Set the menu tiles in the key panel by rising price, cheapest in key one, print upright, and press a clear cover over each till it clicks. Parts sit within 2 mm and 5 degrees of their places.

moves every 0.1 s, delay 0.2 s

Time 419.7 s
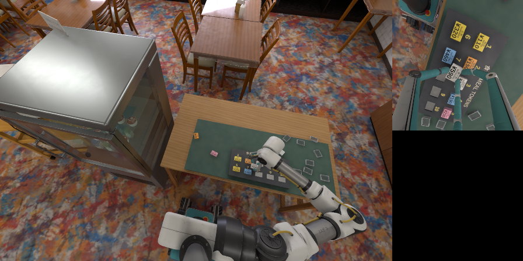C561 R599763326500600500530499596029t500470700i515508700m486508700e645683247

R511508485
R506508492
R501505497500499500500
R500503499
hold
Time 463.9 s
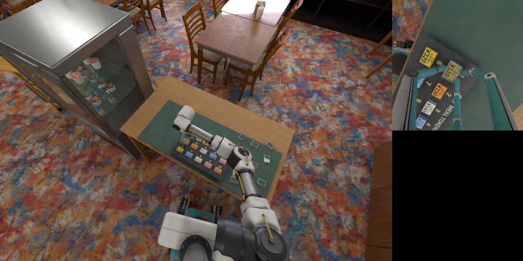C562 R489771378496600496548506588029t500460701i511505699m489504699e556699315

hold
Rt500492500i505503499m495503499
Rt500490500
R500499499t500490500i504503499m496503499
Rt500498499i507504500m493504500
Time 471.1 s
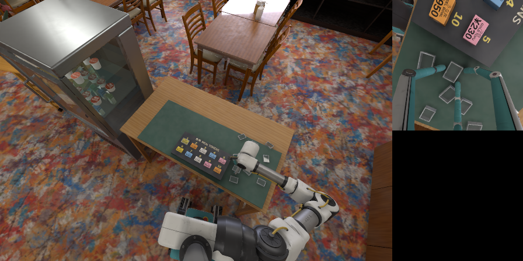C562 R573778330500600500550500587049t500457700i521512700m479513699e634699263

Rt500510500i493496500m505496501
hold
Rt500509500i493496500m506496500
Rt500510499i492495499m508496499
Ri492494498m509495498
Ri491492497m508494498
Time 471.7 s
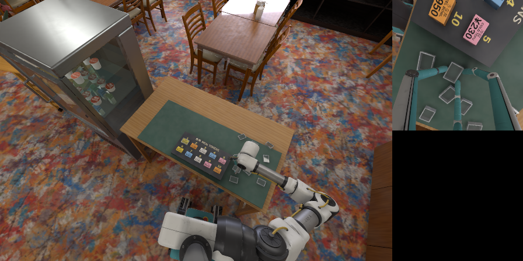C561 R573778330500600500550500587037t500464700i516510701m483510700e634699263

Ri491489496m508491497
Ri492488496m508490497
Ri493487496m508488496
hold
hold
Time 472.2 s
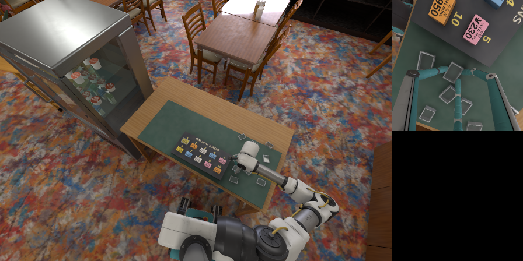C562 R573778330500600500550500587033t500464700i514508700m487508700e634699263

hold
R498492499
R498483499
R497469501
R495461501
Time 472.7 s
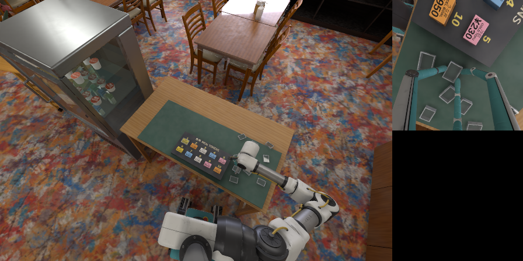C562 R572776330500600500550500587032t500462701i514506700m488507700e634698263

R492463503
R490473503
R492484503
hold
hold
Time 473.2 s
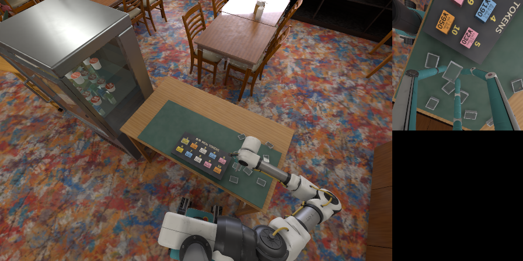C561 R570765331500600500550500587032t500462701i514506700m488506700e635695265

hold
hold
R494495502
R488493505
R475493512
R463496519e478507533
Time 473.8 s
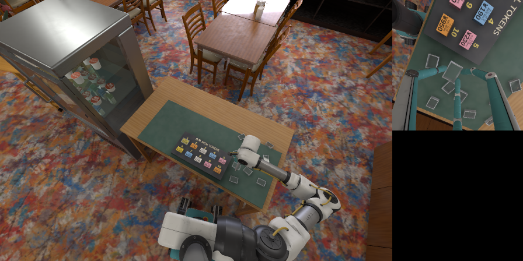C562 R570763332500600500550500587032t500462701i514506700m488506700e634695267

R452498526
R445498530499500501500
R441498532
R440499532
R440499532500500501500
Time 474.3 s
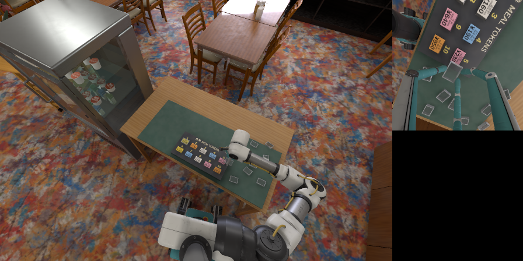C562 R553762341499600499550501587032t500462701i514506700m488506700e621699284

R439499532
R439498533e451501538
R440498532500500501500e449498536
R441499532e449497533
R442500531e448497529
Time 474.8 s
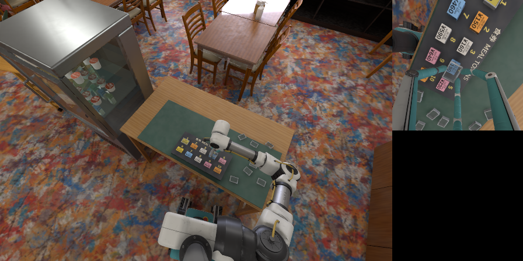C562 R532762352498600498550502587032t500462701i514506700m488506700e605701298

R447501528501500501500e452497524
R453502524501500501500e457496519
R463504519
R472506514
R482508509
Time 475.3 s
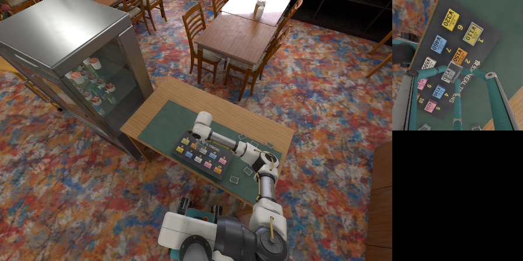C562 R511763365497600498550503586032t500462701i514506700m488506700e585700310

R491508504
R496506501
hold
hold
hold
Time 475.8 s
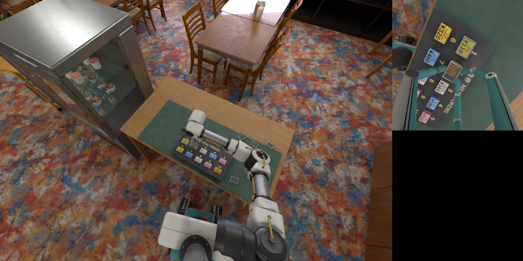C562 R504766369497600498550503587032t500462701i514506700m488506700e577700312

hold
R495501497502500496500
R492503496504500493500
R491504496505500491500
R493504497505500491500
R498503499
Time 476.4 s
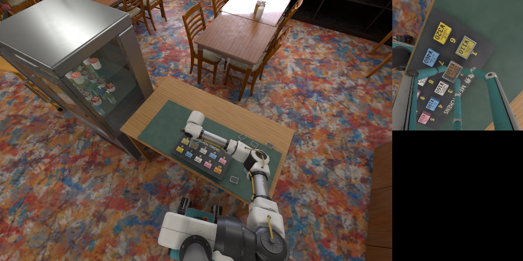C562 R503767368501600501550499587032t500462701i514506700m488506700e574700313

R501502500
R503502500499500502500
R504504501497500507500
R503506501495500510500
R502507501495500510500
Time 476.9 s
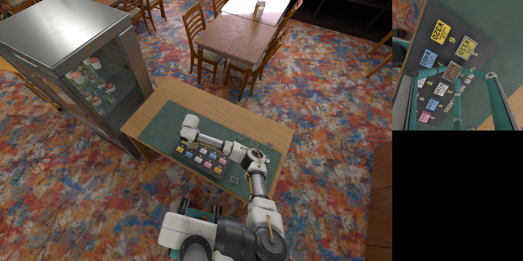C562 R503768368506600503550494586032t500462701i514506700m488506700e574701313

R501505500497501507500
hold
hold
hold
Rt500494500i507504500m494504500
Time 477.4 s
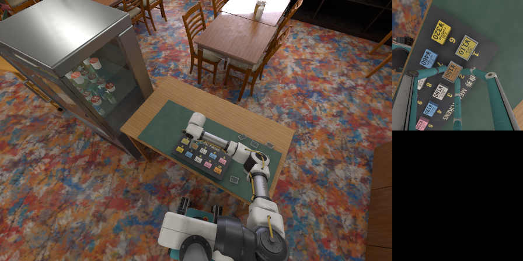C562 R503771368496600499551503586032t500462701i514506700m488506700e577703311

Rt500490500i506504500m495503499
Rt500490500i506503500
Rt500497500i505503500m493504500
Rt500503500i502502500m495503501
Rt500505499i500501500m497502501
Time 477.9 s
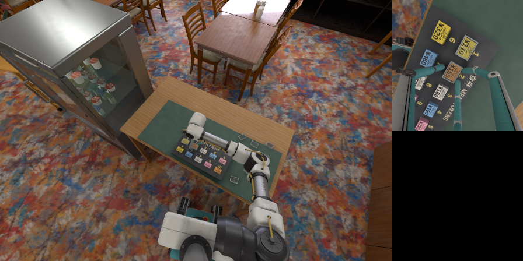C562 R503771368495600499551504586048t500452701i521510700m483509699e577703311

hold
Rt500502499
Ri499501500
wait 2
R499491500498499500500
R498484500497499500500
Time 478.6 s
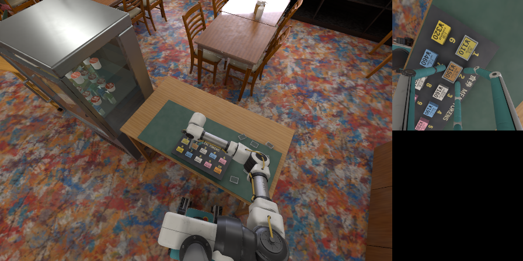C562 R503771368495600499551504586048t500458699i521512700m479512700e577703311

R496483496495499501500
R493488490494499501500
R490494485494500501500
R489500482495500501500
R491506485
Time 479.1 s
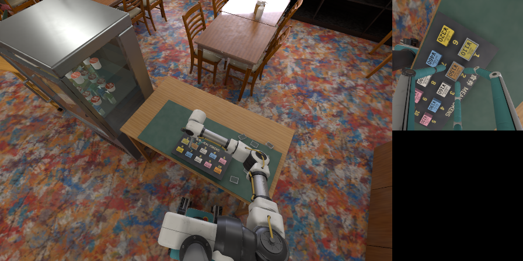C562 R502766366494600492550509586048t500458699i521512700m479512700e576701312

R494511491
R497515496
R498516498e498503499
R499516498i502500500m502501500
R499515497i503501501m501501501
